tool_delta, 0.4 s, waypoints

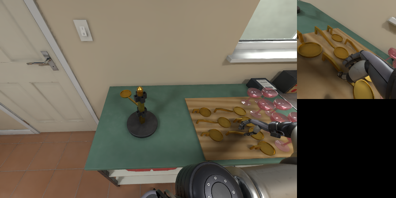R 520 587 323, -39 92 -5, -14 0 99, 24, tips 13 21 104, 18 57 105, 4 57 105, -10 58 102. Base. Head -37 46. Camera 640, 0 72 69, 100 0 0

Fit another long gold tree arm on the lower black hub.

R500500519500500500501t500500500i500500500m500500500r500500500 B500500500
